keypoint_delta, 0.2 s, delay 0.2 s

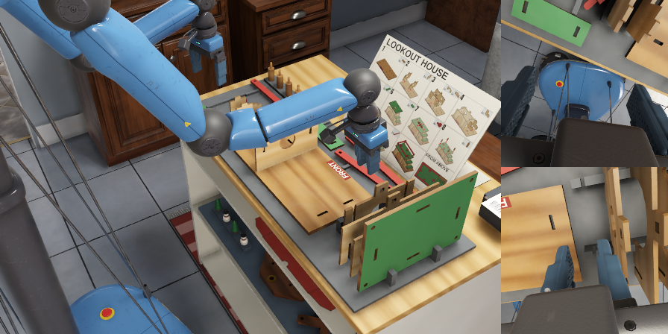R 228 853 1003, 16 98 10, 50 1 -87, 26. L -157 850 1416, 0 100 0, 70 0 -72, 94. Base. Camera 1063, -3 65 76, 100 5 0

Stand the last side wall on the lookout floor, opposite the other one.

R523503461506499502506498502 L500500500 B500500500
